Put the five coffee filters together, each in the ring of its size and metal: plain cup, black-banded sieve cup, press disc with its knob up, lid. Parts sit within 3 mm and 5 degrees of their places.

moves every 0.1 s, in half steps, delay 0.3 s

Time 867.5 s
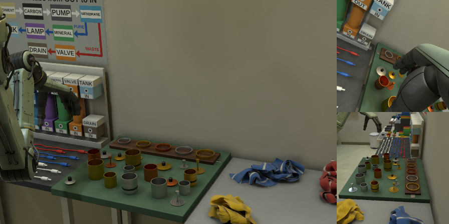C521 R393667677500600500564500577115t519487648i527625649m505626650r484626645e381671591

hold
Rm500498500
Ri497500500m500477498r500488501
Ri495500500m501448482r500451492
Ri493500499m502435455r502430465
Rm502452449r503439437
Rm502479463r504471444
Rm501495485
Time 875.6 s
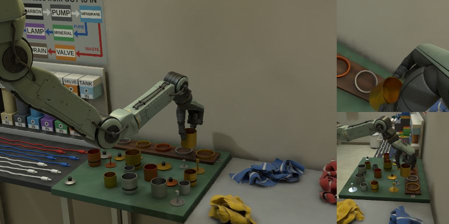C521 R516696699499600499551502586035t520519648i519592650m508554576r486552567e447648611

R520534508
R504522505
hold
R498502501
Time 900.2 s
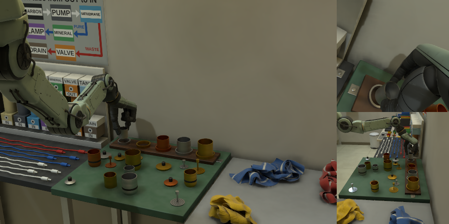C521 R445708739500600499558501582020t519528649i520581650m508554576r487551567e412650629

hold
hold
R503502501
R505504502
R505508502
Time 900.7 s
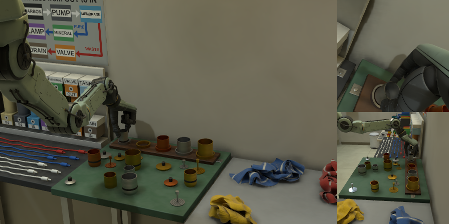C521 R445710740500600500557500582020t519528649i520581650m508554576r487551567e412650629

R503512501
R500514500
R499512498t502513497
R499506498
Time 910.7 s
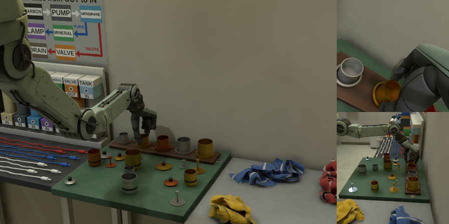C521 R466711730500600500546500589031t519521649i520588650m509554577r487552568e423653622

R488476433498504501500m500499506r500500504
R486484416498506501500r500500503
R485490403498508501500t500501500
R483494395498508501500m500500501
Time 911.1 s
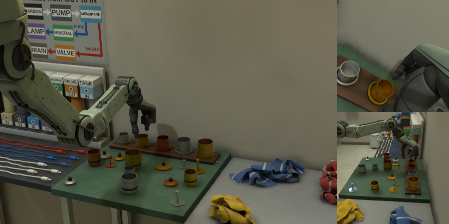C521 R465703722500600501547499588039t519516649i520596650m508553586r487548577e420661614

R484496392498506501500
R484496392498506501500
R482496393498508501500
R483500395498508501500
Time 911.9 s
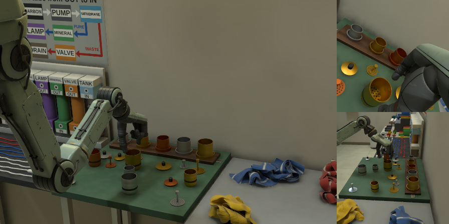C521 R458700678500600501557499582038t520517649i520596650m508552589r487548579e406679578

R498528483
R499518494
hold
hold
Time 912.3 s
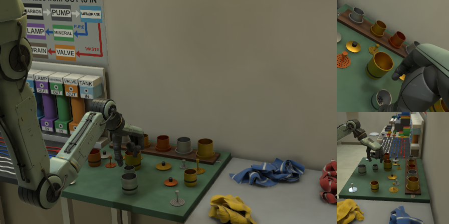C521 R456707665500600500560500580038t520517649i520596650m508552589r487548579e401681569

hold
R500516500t500503500i500497500
R502530499t500505500i500495500
R502534499i500495500
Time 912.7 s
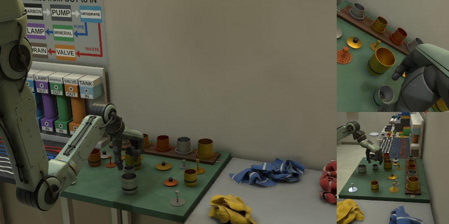C521 R456708665500600500560500580038t520517649i520596650m508552589r487548579e401681568

R500528500t500504500i500495500
R500520500t500504500i500494500
R500510500t500504500i500494500
Rt500504500i500494500
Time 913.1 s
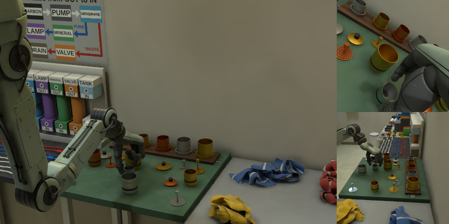C521 R456714665500600500560500580032t520521649i520591650m508552589r487548579e400681567

Rt500504500i500494500
Rt500504500i501494500
Rt500505500i501494500
Rt500503499i501496499
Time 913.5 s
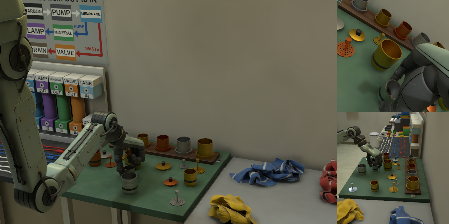C521 R456716665500600500560500580024t520525649i520584650m508552589r487548579e400681566

R500498500t500508498i500492498m500500497r500500498
R500490500t501513497i502487496m500499496r500500496
R500476500i501488497
R500454500t501514498i502487497m500500496r500500496
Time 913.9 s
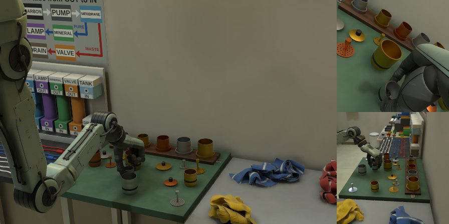C521 R456716665500600500560500580021t520526649i521582651m508553589r487548579e400681566

R500434504m500500496r500500497
R497430517t501514497m500500496r500500497
R496434533m500500496r500501497
R492450557498498501500
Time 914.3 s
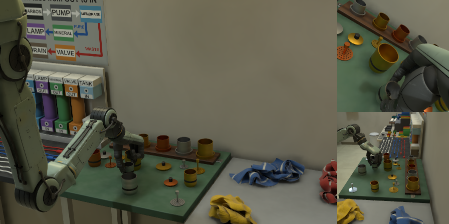C521 R456708665500600500560500580020t520527649i520581650m508552584r487548575e401681569

R489468579m500500496r500501497
R486486591
R487498597m500501497r500501497
R486504600502498499500
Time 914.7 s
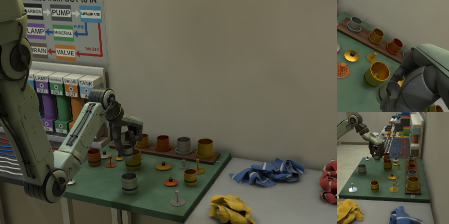C521 R454696675500600500559500581020t520528649i520581650m508552580r487549571e407678582

R486506600
R485506598m500501499r499502499
R485506598502498499500
R488506599
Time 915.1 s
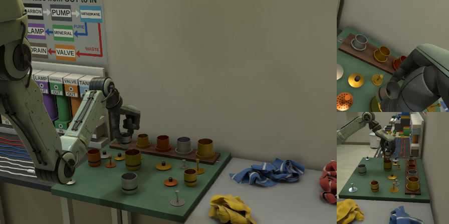C521 R451695697500600499559501581020t520528649i520581650m508553576r487550568e410672598

R488506599
R488506595
R488506586503498501500
R490508571
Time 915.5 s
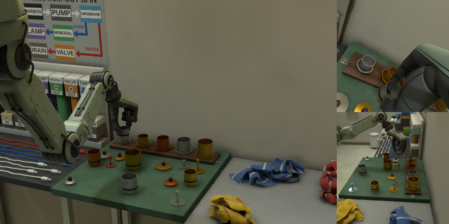C521 R448697719500600499558501582020t520528648i520581650m508554576r486552567e411662615

R493512554
R495516531
R498516514
hold
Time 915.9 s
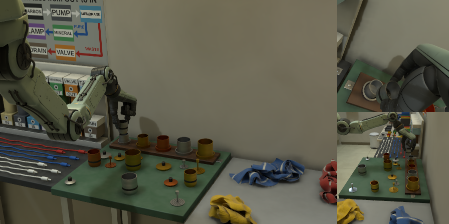C521 R446698736499600498557502582020t520528648i520581650m508554576r486552567e412651628

hold
R502500499502500499500
hold
R500502500
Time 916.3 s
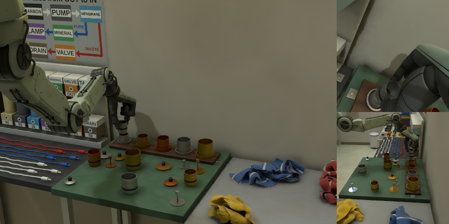C521 R445701740500600499557501582020t520528648i520581650m508554576r486552567e412650629

R503504501
R505506502
R504510503
R500514500
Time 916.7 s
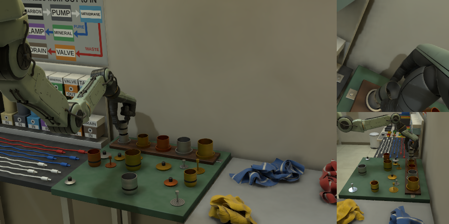C521 R445701740500600500557500582020t520528648i520581650m508554576r486552567e412650629

R500512500
R500510500
Rt502513498
hold
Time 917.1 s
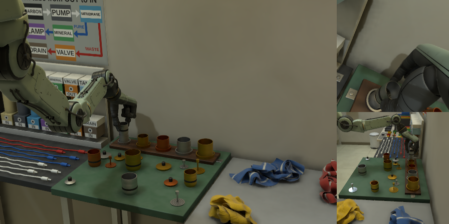C521 R446704740500600500557500582020t520528648i520581650m508554576r486552567e412650629

hold
R500502500t501510498i501490498
Rt500503499i500497499
Rt499500500i500501500
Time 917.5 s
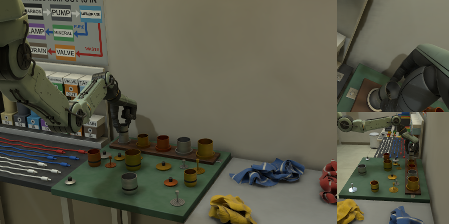C521 R446705740500600500557500582021t520528649i520581650m508554576r486552567e412650629

Rt500499500
Ri500501500
Rt500499500
R500490500t500497500i500503500
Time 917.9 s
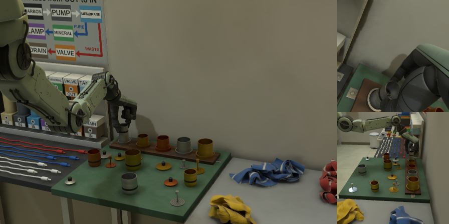C521 R446705740500600500557500582023t520526649i520582650m508554576r486552567e412650629

R499476498t500493500i500508500m500499504r500498503
R497458493t500491500i500511500m500499507r501497507
R490450485500498500500t500490500i500511500m500500507r501497508
R478460464500492500500t499490500i499510500m500500507r501498508
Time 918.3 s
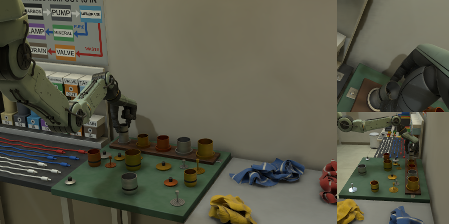C521 R446703740500600500557500582026t520524649i520585650m508554576r486552567e412650629

R466478443500488500500t499494500m500500507r500499506
R454500427498486501500
R447514417498486501500
R444524411498484501500m500500502
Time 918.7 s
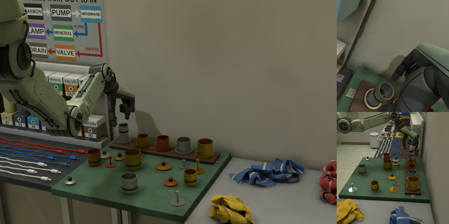C521 R442694734500600501554499584044t520513649i520598650m508553585r487548577e410657622

R447526412498484501500
R449526416498484501500
R451526421498486501500
R460526435498488501500
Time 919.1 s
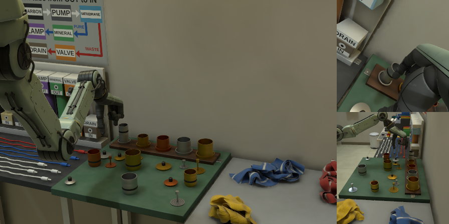C521 R431697716500600501544499590046t519511649i519600650m508553589r487548579e404670604

R468526451498490501500
R482524471
R491518486498498501500
R498510496
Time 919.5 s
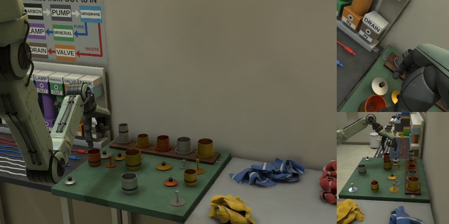C521 R421702700501600501535499594046t519511649i519600650m508553590r487548579e400677589

R499504498
hold
R500500500
R500502500t500502500i500499500
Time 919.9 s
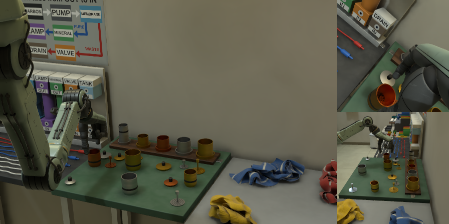C521 R420706697500600500533500594046t519511649i519600650m508553590r487548579e400677587

R502516499t500505500i500496500
R504530498
R502532499t500505500i500496500
R500526500t500504500i500495500
R500518500t500504500i500495500
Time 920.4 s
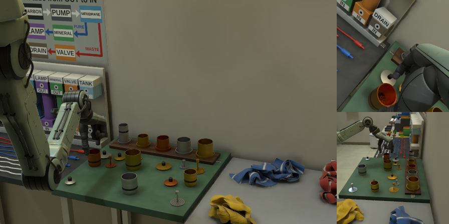C521 R420708697500600500533500594042t519514649i519598650m508553590r487548579e400678586

R500510500t500504500i500494500
Rt500504500i500494500
Rt500504500i500494500
Rt501504500i501493500
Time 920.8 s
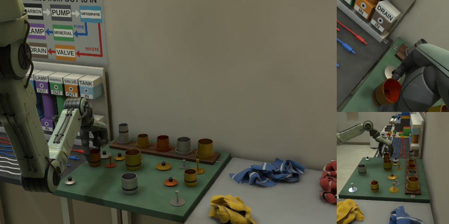C521 R420713697500600500533500594035t519519649i519592650m508553590r487548579e399678585

Rt501500500i500498500
Rt501505499i501494499m500500499
Rt500510498i501490497m500499496r500500497
Rt501514498i502486497r500500496
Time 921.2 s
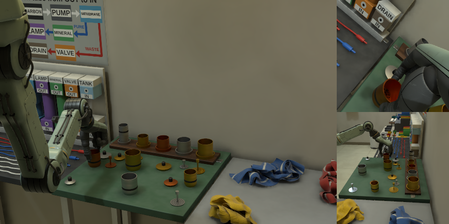C521 R420714697500600500533500594029t519521649i519587651m508553590r487548579e399678585

R500498500t500513498m500500496
R502488499t501514498m500500496r500500497
R504474500m500500496r500500497
R516454506m500500496r500500497
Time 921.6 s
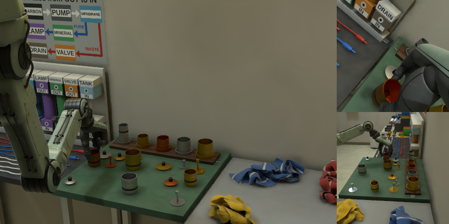C521 R420714697500600500533500594028t520522649i520585650m508552586r487548576e399678585

R533438513m500500496r500501497
R558444523m500500496r500501497
R581458530
R596474534m500501497r500501497
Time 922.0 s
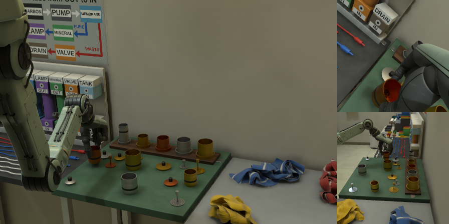C521 R422706698500600500534499594028t519522649i520585650m508552581r487548573e401677589

R601484536
R602488538500500500500
R600488538m500501499r500502499
R600488537
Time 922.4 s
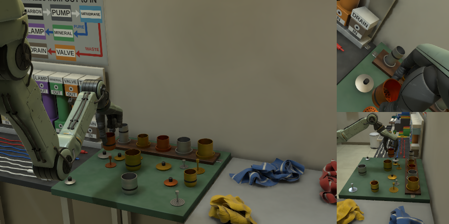C521 R441698704500600500533500594028t519522649i520585650m508553577r487550569e410671600

R601488536
R600488537
R593490533
R578496529
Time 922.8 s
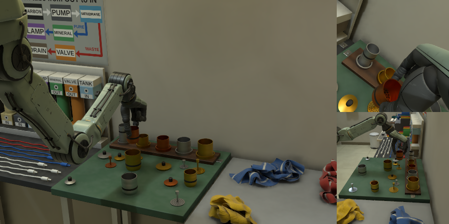C521 R463696713499600499533501594028t519522649i520585650m508554576r487552568e423662611

R560502522
R536508514
R517512507
R504510503
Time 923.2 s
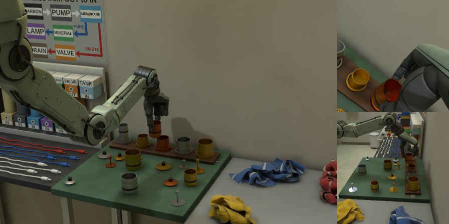C521 R483694720499600499533501594028t519522649i520585650m508554576r487552568e434651619

R500502500
hold
hold
R501504502
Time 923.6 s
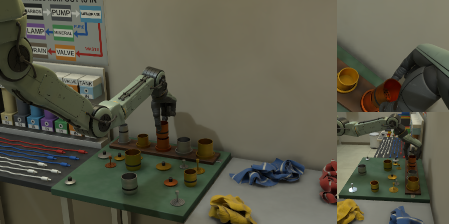C521 R486696721500600500533500594028t519522649i520585650m508554576r487552568e435650619

R502506504
R502510504
R501512502
R500512500
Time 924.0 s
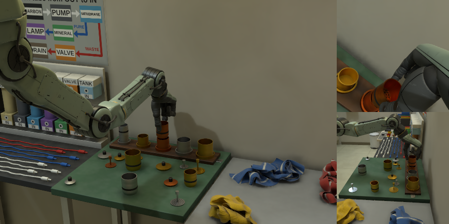C521 R487697721500600500533500594028t519522649i520585650m508554576r487552568e435649619

R499510498
hold
hold
hold
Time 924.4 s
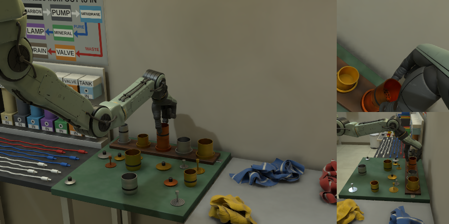C521 R487699722500600500533500594028t519522649i520585650m508554576r487552568e435649619

R500500500t501510498i501490498
R500502500t500503500i500497500
Rt500499500i500501500
hold
Rt500499500i500501500
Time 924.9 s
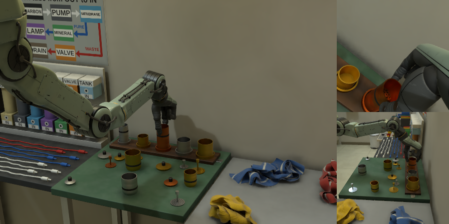C521 R487700722500600500533500594030t519521649i519586650m508554576r487552568e435649619

R500500500i500501500
R500490500t500497500i500503500
R499476498t500493500i500508500m500499504r500499503
R497460495t500491500i500511500m500499507r500499506
R495452485500502500500t500490500i500512500m500500507r500499506
R486460462500504500500m499500507r500499506
